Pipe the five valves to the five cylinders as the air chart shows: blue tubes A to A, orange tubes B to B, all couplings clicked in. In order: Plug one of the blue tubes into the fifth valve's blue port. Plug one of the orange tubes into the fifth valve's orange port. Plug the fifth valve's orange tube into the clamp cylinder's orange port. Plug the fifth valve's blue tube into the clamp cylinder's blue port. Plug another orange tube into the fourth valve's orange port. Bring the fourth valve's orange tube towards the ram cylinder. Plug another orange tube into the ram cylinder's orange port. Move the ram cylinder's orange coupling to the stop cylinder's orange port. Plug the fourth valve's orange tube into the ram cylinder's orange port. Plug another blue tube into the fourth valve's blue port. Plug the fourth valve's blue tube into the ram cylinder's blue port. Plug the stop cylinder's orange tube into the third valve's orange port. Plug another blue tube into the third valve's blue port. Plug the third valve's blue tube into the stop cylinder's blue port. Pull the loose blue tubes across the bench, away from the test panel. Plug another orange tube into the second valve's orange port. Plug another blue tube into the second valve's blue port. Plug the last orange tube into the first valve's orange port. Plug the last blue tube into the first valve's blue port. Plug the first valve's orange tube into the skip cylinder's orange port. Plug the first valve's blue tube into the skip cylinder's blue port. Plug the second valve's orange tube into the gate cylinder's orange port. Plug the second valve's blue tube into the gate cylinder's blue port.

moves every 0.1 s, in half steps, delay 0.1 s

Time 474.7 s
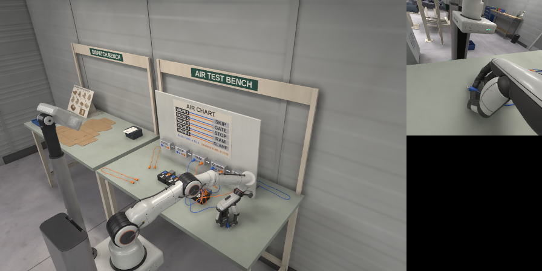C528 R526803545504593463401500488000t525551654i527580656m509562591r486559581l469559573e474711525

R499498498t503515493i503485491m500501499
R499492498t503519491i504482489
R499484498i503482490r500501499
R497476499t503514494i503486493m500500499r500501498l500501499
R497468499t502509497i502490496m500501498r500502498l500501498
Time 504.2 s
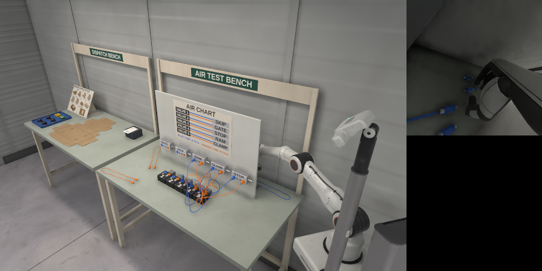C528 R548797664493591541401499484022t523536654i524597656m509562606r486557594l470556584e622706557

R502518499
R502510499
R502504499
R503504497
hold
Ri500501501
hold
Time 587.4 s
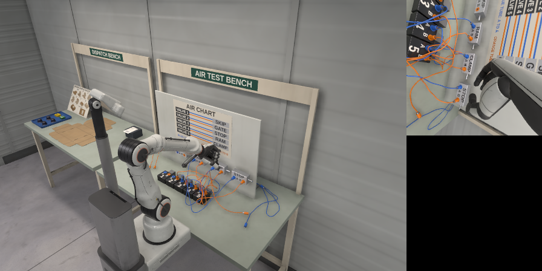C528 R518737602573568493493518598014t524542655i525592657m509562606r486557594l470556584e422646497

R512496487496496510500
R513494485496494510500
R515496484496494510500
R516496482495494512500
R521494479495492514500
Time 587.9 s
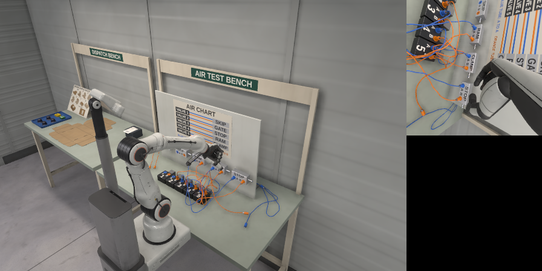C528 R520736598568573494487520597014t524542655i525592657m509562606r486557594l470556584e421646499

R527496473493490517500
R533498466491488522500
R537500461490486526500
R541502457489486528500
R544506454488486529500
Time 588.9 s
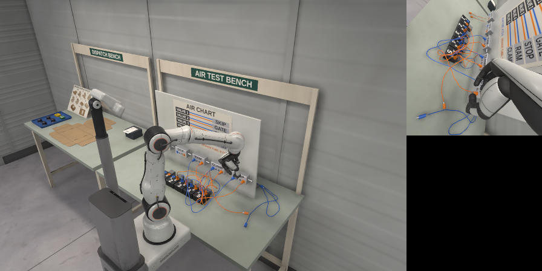C528 R537740579531595494452521585014t524542655i525592657m509562606r486557594l470556584e446644519

R541546454485484529500
R538552454485484529500
R537560455485484529500
R536568460485486526500
R533576460485486526500
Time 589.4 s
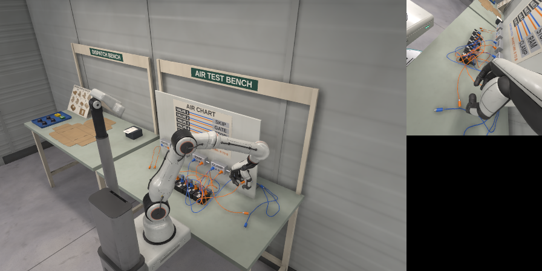C528 R547752567506599487435514575014t524542655i525592657m509562606r486557594l470556584e474654526

R532584461485484526500
R530592463486486525500
R526600467487486523500
R521600470488488519500
R514592478491490513500
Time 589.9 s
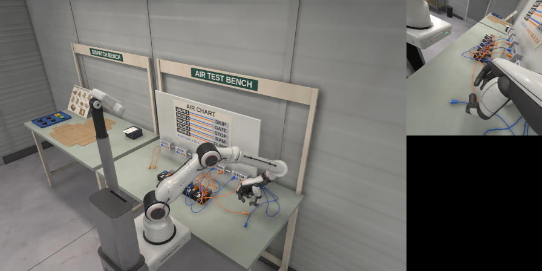C528 R555775557484596476423503564014t524542655i525592657m509562606r486557594l470556584e501676531

R508578485493494507500
R502558491496496504500
R501540496
R500522497499498499500
R499512499
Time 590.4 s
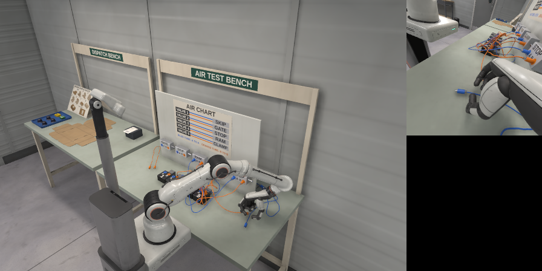C528 R557794553477593471420499560014t524542655i525592657m509562606r486557594l470556584e511693533

hold
hold
hold
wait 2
R497498500
R496498502
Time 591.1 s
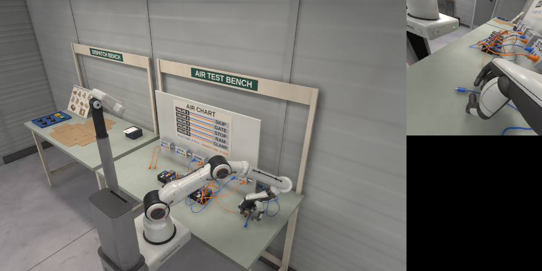C528 R557796553478593470420500560014t524542655i525592657m509562606r486557594l470556584e511694534

hold
hold
hold
R486500482500502500500
R477504469500504500500
R472510465501506499500
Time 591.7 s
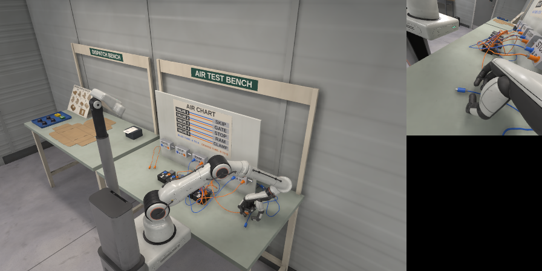C528 R557796553477593470420500560014t524542655i525592657m509562606r486557594l470556584e511692533

R477514472
R483520480500502500500
R491522489
R494518495
R497512497
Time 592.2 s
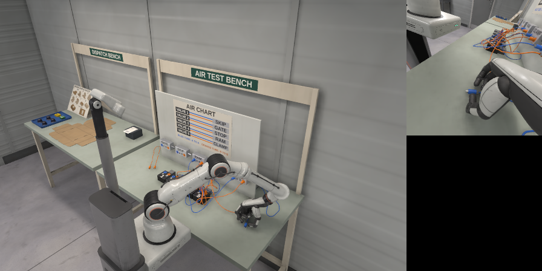C528 R551801546477593471422500563014t524542655i525592657m509562606r486557594l470556584e510689530

R497506500
R497502500
hold
Ri499500500
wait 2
Rt499504500i500496500
hold
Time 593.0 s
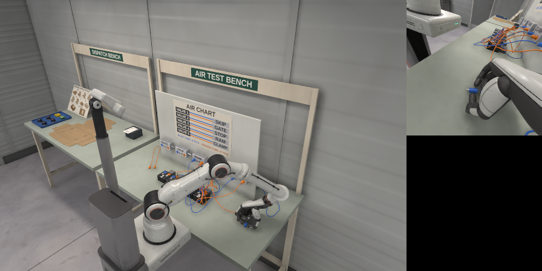C528 R551803546477593471422500563013t525542654i524591656m509562606r486557594l470556584e510690530

Rt500504500i501496500
Rt500503500i501496500
Ri501496501
Ri500496501
Rt500503501i500496501
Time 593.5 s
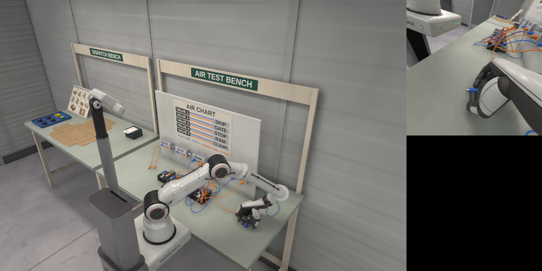C528 R551803546477593471422500563005t525547654i526585656m509562606r486557594l470556584e510690530

Ri500495500
Rt499504500i500495500
R499502499t499500499i500498499
Rt500505498i501495497m500500497r500500497l500500498
Rt501509496i502492495m500499495r500500496l501500496
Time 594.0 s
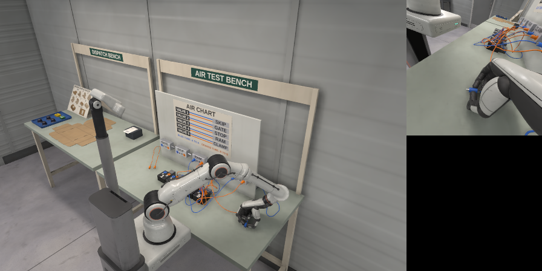C528 R551803546477593471422500563001t525549654i526581657m509562606r486557594l470556584e510690530

Rt501510496i502491495r500500496
Rt501511496i502490496m500500495r500500496l501501496
Rt500510496m500500495r500500496l501501496
Ri501490496r500501496
Rm500500496r500501496l500501497
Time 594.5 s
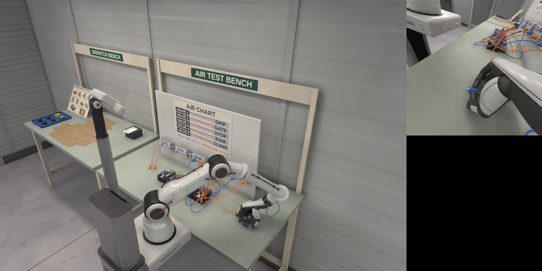C528 R551803546477593471422500563000t525550654i527580656m509562597r486557587l470557578e510690530

Rm500500496r500501496l500501497
hold
Rm500501496r499501497l500501497
hold
Rm500501497r499502498
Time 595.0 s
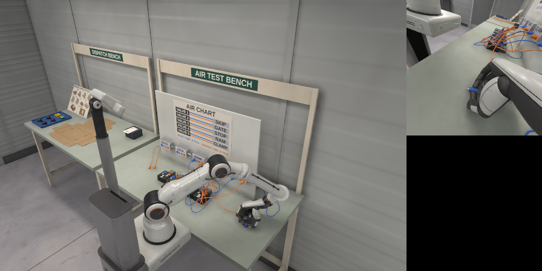C528 R551803546477593471422500563000t525550654i526580656m509562592r486558582l470559574e510690530

Rm500502498r500502498l500501499
R497498500t501516493i503485492m500501499r500502499
R497492500t502520490i504482489
R497484500t502520491i504482491r500501499
R499476499t501515493i503486493m500501499r499502498l500500499
R497466497t500510496i502490496m500501498l500500498
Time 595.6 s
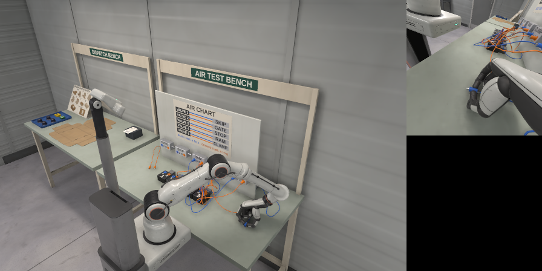C528 R551802546477593471422500563000t526551654i526579656m509564589r486560580l469560573e510689530

R499458499i502491496m500501499l500500499
R497458500
R497464500t500511495i501490495l501500501
R497476500t500510495
R499486499m500499501r500500501
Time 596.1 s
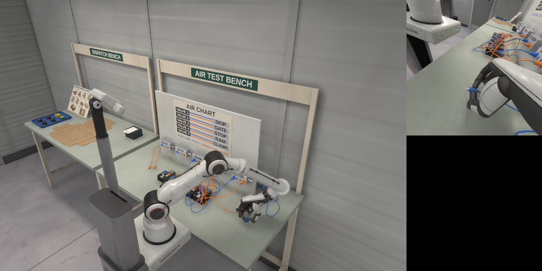C528 R551792546477593472422500563000t525550655i526580657m509565588r485562578l468560571e507684529

R499494499
hold
hold
R500490500
R501480501500502497500
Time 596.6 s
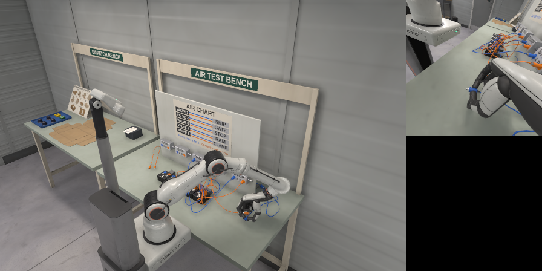C528 R551790546477593471422500563000t525550655i526580657m509564589r485562579l468560572e507683529

R506466502504504490500
R510456504508506485500
R519444506510508482500t500511495
R523438507513510479500t501510495
R523432510513512477500
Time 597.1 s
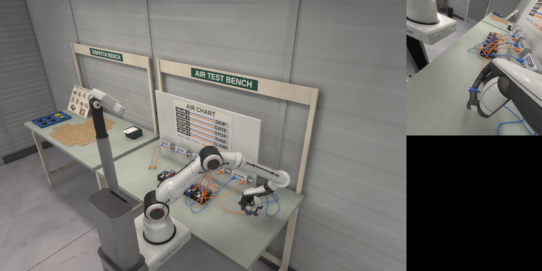C528 R555780548486597478426505567000t525550655i526580657m509564589r485562579l468560572e501676527

R525430511513512474500
R526426513514512472500t500512494i502489494
R525424511515512474500t501514493i503487492
R523420513515512474500t500512494i502489494
R525418514514512472500t500511495m500501499r500500499
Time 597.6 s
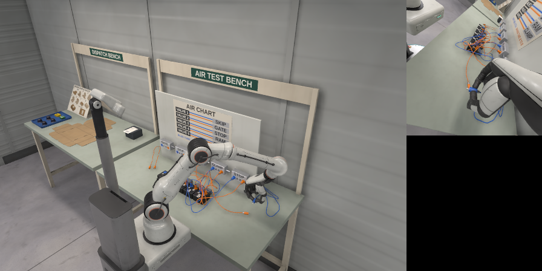C528 R564760551508599490436513576000t525551655i526579657m509564589r485562579l468560572e488662522

R526412515515512471500t501512494
R524410516515512471500t501514493i503487493
R524408516515512471500t501516492i503485492m500500501
R525404517515512471500t501518490i503483490
R524402518515512471500t502520489i503481489
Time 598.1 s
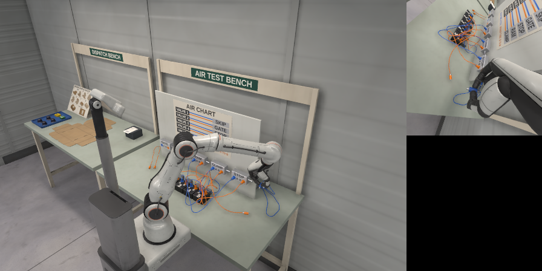C528 R573736557534594501450517585000t525551655i526579657m509565588r486562579l468560572e473653519

R522406517515510474500t502521489i503480488
R524402518515510474500
R522404520513512474500i502481489
R520402520513512474500
R520402520513510474500
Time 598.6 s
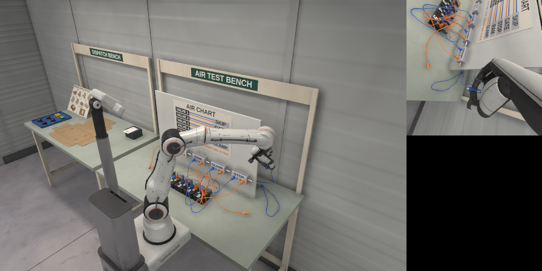C528 R581710562556583507464516592000t525551655i528579656m509565589r486562579l468560572e460647517

R518404519513510474500
R520400520513510474500
R518402519513508477500
R518404519513508477500
R517404520513510477500
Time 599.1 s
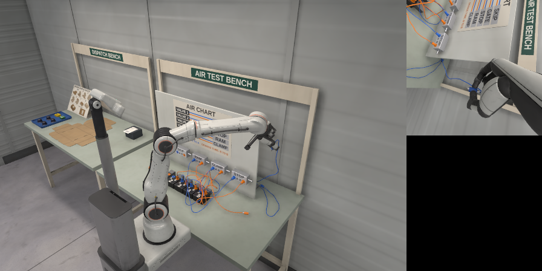C528 R587683568573568510476512596000t525551655i528579656m509565589r486562579l468560572e452645516

R514402520511510475500
R514400520510508477500
R515400519511508478500
R515402519511508478500
R514404520510508480500
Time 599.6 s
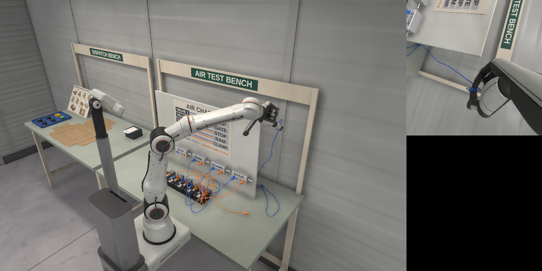C528 R593655573585552509486506599000t525551655i528579656m509565589r486562579l468560572e448645516

R511412518509508481500
R511428515507506483500
R506446511506504487500t503522488
R505460507504502490500
R502474504t503520489i502483490
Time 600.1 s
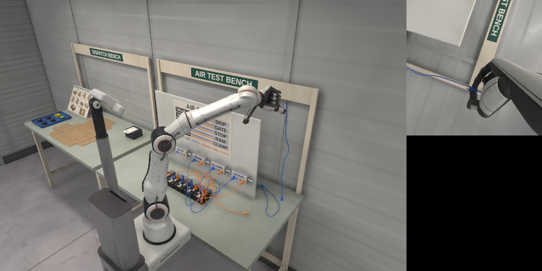C528 R596635577592540506493500600000t525551655i528579656m509565589r486562579l468560572e450645517

R500488503501500496500t502516492i501487493m500500499l500500499
Rt501511495i500491496m500500498r500501498
Rt501510495i501492496m500500499r500500499
Rl501500500
Rr500500501l501500501
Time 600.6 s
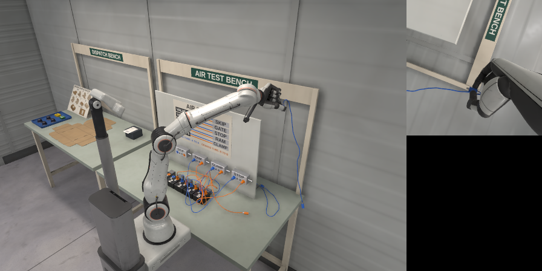C528 R596633578593537506493500600000t526551655i526580657m509565588r486562578l468560571e450645518

hold
hold
hold
hold
hold
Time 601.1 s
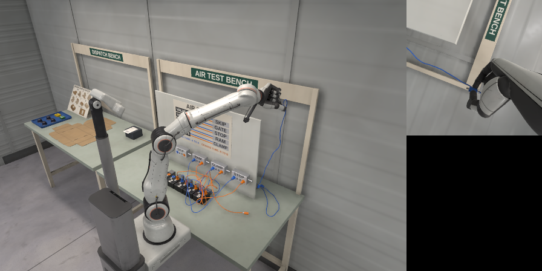C528 R596633578593537507493500600000t526551654i526580657m509565588r486562579l468560572e450645518

hold
hold
hold
hold
hold
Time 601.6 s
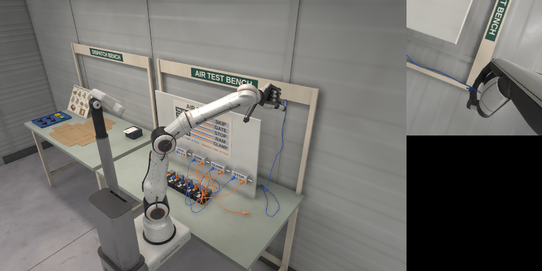C528 R596633578593537507493500600000t526551654i526580657m509565588r486562579l468560572e450645518

hold
hold
hold
hold
hold
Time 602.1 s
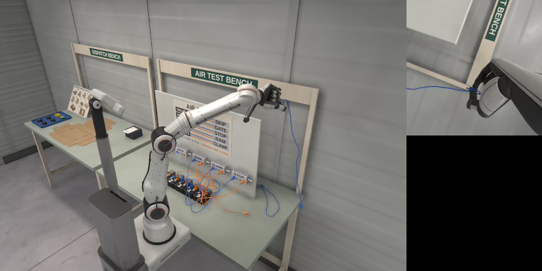C528 R596633578593537507493500600000t526551654i526580657m509565588r486562579l468560572e450645518

hold
hold
hold
hold
hold
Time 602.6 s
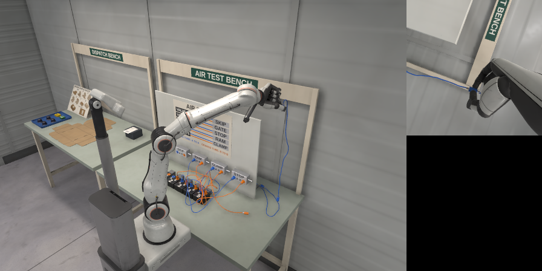C528 R596633578593537507493500600000t526551654i526580657m509565588r486562579l468560572e450645518

hold
hold
hold
hold
hold
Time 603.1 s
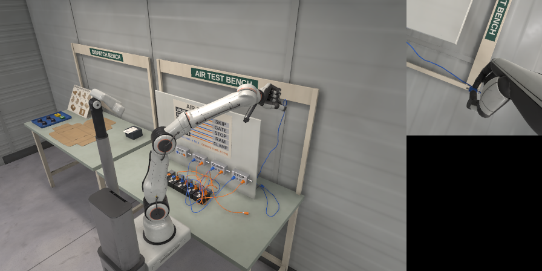C528 R596633578593537507493500600000t526551654i526580657m509565588r486562579l468560572e450645518

hold
hold
hold
hold
Rt500509496i502491495m500499501
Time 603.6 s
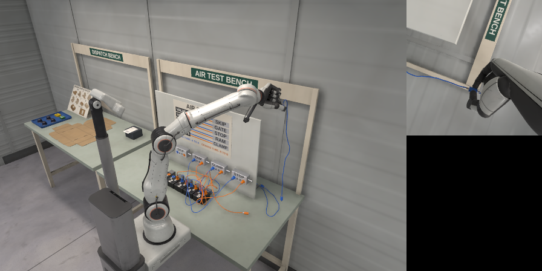C528 R596633578593537507493500600000t526551654i526580657m509565588r486562579l468560572e450645518

hold
hold
hold
hold
hold
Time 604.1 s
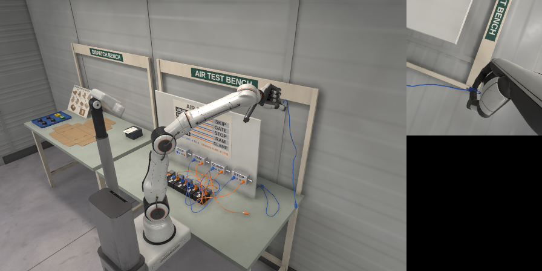C528 R596633578593537507493500600000t526551654i526580657m509564589r486562579l468560572e450645518

hold
hold
hold
hold
hold
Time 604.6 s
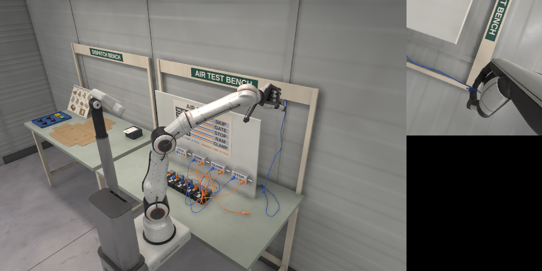C528 R596633578593537507493500600000t526551654i526580657m509564589r486562579l468560572e450645518

hold
hold
hold
hold
hold
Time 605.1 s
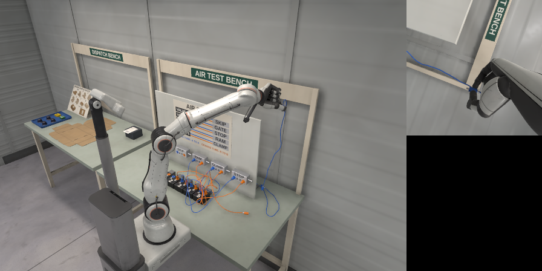C528 R596633578593537507493500600000t526551654i526580657m509564589r486562579l468560572e450645518

hold
hold
hold
hold
hold
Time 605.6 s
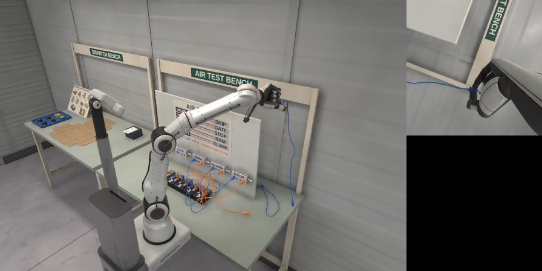C528 R596633578593537507493500600000t526551654i526580657m509564589r486562579l468560572e450645518

hold
hold
hold
hold
hold
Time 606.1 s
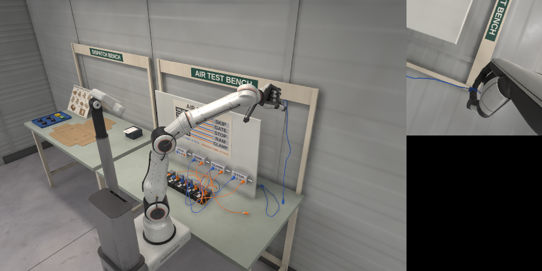C528 R596633578593537507493500600000t526551654i526580657m509564589r486562579l468560572e450645518

hold
hold
hold
hold
hold
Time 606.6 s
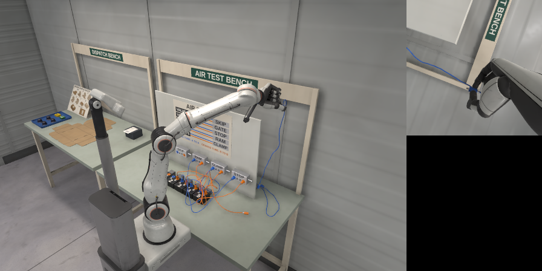C528 R596633578593537507493500600000t526551654i526580657m509564589r486562579l468560572e450645518

hold
hold
hold
hold
hold
